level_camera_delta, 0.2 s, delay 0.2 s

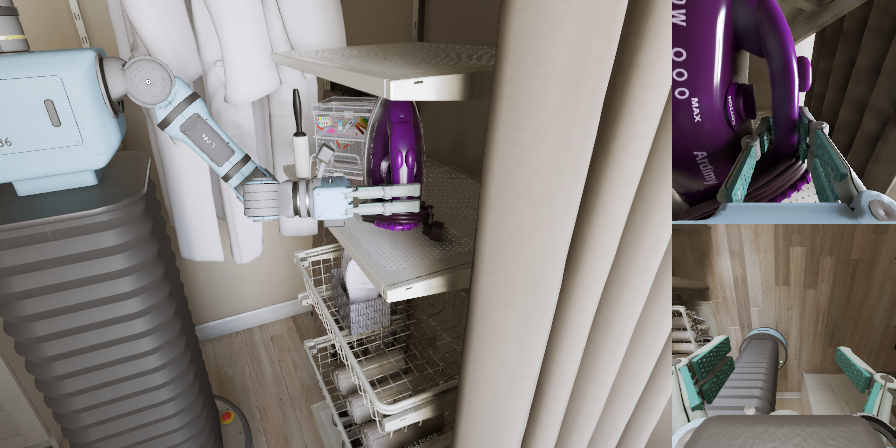R -580 322 176, 0 100 0, -93 0 -35, 120. L 100 254 585, 100 1 1, 1 -12 -99, 30. Camera 348, -2 46 89, 100 5 0

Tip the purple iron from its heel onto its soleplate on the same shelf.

R498500500500500500500 L518465506468491497470
